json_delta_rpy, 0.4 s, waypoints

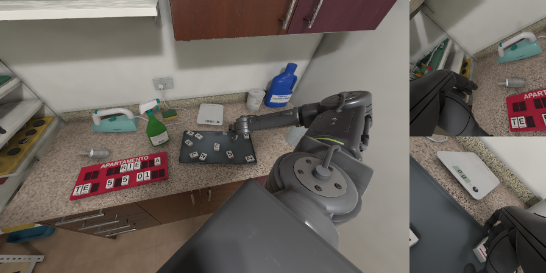R 397 -498 953, 0 0 -100, 79 -62 0, 32, tips 12 8 91, 13 70 92, 5 37 62, -8 33 55, -17 33 50. L 546 164 1296, 0 0 -100, -100 0 0, 81, tips 13 10 103, 18 -89 104, 3 -90 105, -11 -90 102, -24 -88 86. Base. Head -41 48. Camera 112 -53 1524, 50 -44 -75, -66 -75 0

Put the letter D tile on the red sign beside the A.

{"right": {"position": {"x": -40.3, "y": -99.4, "z": -19.6}, "rotation": {"roll": -0.4, "pitch": 0.1, "yaw": -2.3}, "grip": 0.41, "thumb": {"thumb_x": 0.2, "thumb_y": -0.3, "thumb_z": 0.5}, "index": {"index_x": -0.1, "index_y": 0.1, "index_z": 0.0}, "middle": {"middle_x": 0.0, "middle_y": 0.1, "middle_z": -0.2}, "ring": {"ring_x": 0.0, "ring_y": 0.1, "ring_z": -0.7}, "little": {"little_x": 0.2, "little_y": 0.0, "little_z": 0.2}}, "left": {"position": {"x": 0.1, "y": -0.3, "z": -0.1}}, "head": {"pan": 0.2, "tilt": 0.0}}
